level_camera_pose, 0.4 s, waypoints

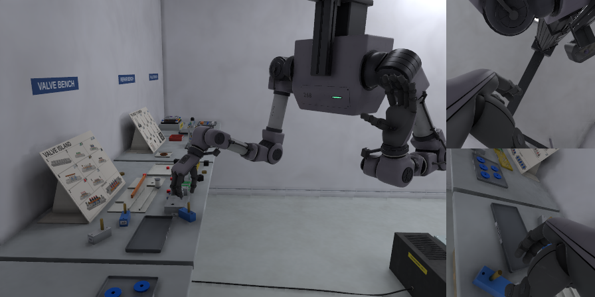R -133 439 1099, 0 100 0, -71 0 -70, 40, tips 15 19 124, 23 74 125, 5 74 125, -11 40 66, -27 38 59. L 389 62 803, -71 -62 -32, -57 78 -26, 96, tips 15 12 123, 26 -105 124, 5 -106 125, -16 -106 122, -40 -102 103. Base. Camera 545, 0 24 97, 100 -1 0
R467610525500600500429500430040t500500500i500500500m500500500r500500500l500500500 L597516451429438468443578474096t500500500i500500500m500500500r500500500l500500500 B500500500

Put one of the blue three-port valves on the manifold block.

R467629525500600500429500430040l500500499
